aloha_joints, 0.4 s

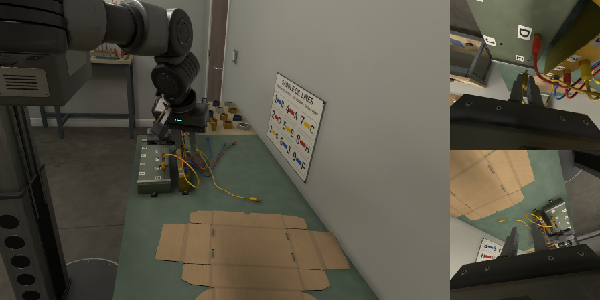R joints 119 67 -120 126 -57 12 81, 439 -323 1185, 14 39 -91, -94 34 0, 27. L joints 78 14 -122 109 -12 -18 -104, 385 -79 996, 0 -71 -71, 100 1 0, 11. Torso joints 920. Base. Camera 386 -969 1496, 21 87 -44, 98 -19 9
[1.362, 0.242, -2.136, 1.911, -0.206, -0.309, -1.810, 0.10, 2.083, 1.162, -2.098, 2.202, -0.993, 0.206, 1.411, 0.24, 0.920, 0.000, 0.000, 0.000]

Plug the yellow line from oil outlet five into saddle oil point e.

[1.326, 0.226, -2.172, 1.859, -0.157, -0.299, -1.848, 0.00, 2.081, 1.163, -2.099, 2.201, -0.991, 0.205, 1.408, 0.24, 0.921, 0.000, 0.000, 0.001]
